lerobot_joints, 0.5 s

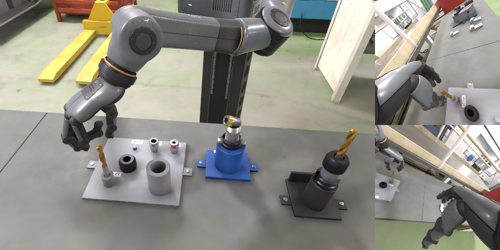R joints 62 72 -21 99 -108 95 -148, 561 -231 343, 0 0 -100, 100 0 0, 96, tips 17 -13 122, 29 106 124, 6 107 125, -18 107 121. L joints 70 27 -43 61 58 -67 8, 766 67 155, 0 0 -100, -86 50 1, 35, tips 17 -21 123, 26 -72 125, 6 -72 124, -13 -40 66. Torso joints 671. Base. Camera 1011 411 519, -66 -37 -65, -50 87 2
{"right_j1.pos": 61.5, "right_j2.pos": 72.2, "right_j3.pos": -21.2, "right_j4.pos": 99.3, "right_j5.pos": -108.0, "right_j6.pos": 95.5, "right_j7.pos": -147.6, "right_grip.pos": 100, "right_thumb_x.pos": 16.8, "right_thumb_y.pos": -12.7, "right_thumb_z.pos": 121.9, "right_index_x.pos": 29.1, "right_index_y.pos": 105.9, "right_index_z.pos": 123.5, "right_middle_x.pos": 5.6, "right_middle_y.pos": 107.0, "right_middle_z.pos": 124.6, "right_ring_x.pos": -18.0, "right_ring_y.pos": 106.8, "right_ring_z.pos": 121.1, "left_j1.pos": 69.8, "left_j2.pos": 27.0, "left_j3.pos": -43.2, "left_j4.pos": 60.8, "left_j5.pos": 57.9, "left_j6.pos": -66.8, "left_j7.pos": 8.3, "left_grip.pos": 36, "left_thumb_x.pos": 16.8, "left_thumb_y.pos": -21.3, "left_thumb_z.pos": 123.2, "left_index_x.pos": 25.8, "left_index_y.pos": -72.3, "left_index_z.pos": 124.7, "left_middle_x.pos": 5.6, "left_middle_y.pos": -72.2, "left_middle_z.pos": 124.1, "left_ring_x.pos": -13.1, "left_ring_y.pos": -40.4, "left_ring_z.pos": 66.2, "t1.pos": 671.4, "forward.pos": 0.0, "left.pos": 0.0, "turn_left.pos": 0.0}

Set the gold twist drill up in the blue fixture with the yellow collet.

{"right_j1.pos": 61.5, "right_j2.pos": 72.2, "right_j3.pos": -21.2, "right_j4.pos": 99.4, "right_j5.pos": -107.9, "right_j6.pos": 95.5, "right_j7.pos": -147.6, "right_grip.pos": 100, "right_thumb_x.pos": 16.8, "right_thumb_y.pos": -12.7, "right_thumb_z.pos": 121.9, "right_index_x.pos": 29.1, "right_index_y.pos": 105.9, "right_index_z.pos": 123.5, "right_middle_x.pos": 5.6, "right_middle_y.pos": 107.0, "right_middle_z.pos": 124.6, "right_ring_x.pos": -18.0, "right_ring_y.pos": 106.8, "right_ring_z.pos": 121.1, "left_j1.pos": 67.4, "left_j2.pos": 26.6, "left_j3.pos": -43.6, "left_j4.pos": 60.2, "left_j5.pos": 57.1, "left_j6.pos": -63.9, "left_j7.pos": 7.5, "left_grip.pos": 26, "left_thumb_x.pos": 16.8, "left_thumb_y.pos": -25.3, "left_thumb_z.pos": 123.2, "left_index_x.pos": 25.7, "left_index_y.pos": -66.1, "left_index_z.pos": 124.7, "left_middle_x.pos": 5.6, "left_middle_y.pos": -67.3, "left_middle_z.pos": 124.1, "left_ring_x.pos": -13.3, "left_ring_y.pos": -40.6, "left_ring_z.pos": 65.5, "t1.pos": 671.4, "forward.pos": 0.0, "left.pos": 0.0, "turn_left.pos": 0.0}
